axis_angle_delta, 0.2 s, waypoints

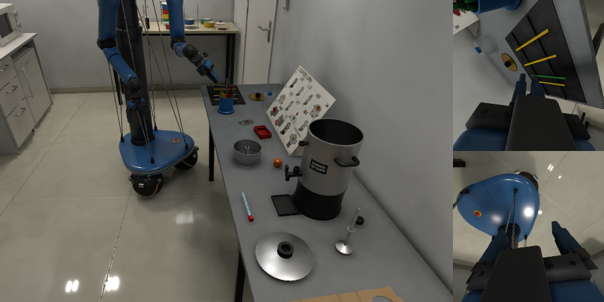R 136 -225 636, -15 3 -99, -9 -100 -2, 94. L 491 99 869, 53 43 -73, -83 9 -54, 14. Base. Camera 1500 -1276 1520, -46 69 -56, 82 57 3

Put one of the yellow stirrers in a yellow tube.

right position: 0.0 0.0 0.0
left position: -5.6 4.5 -2.4; rotation: 0.50 0.47 -0.73 39.7
base: 0.0 0.0 0.0
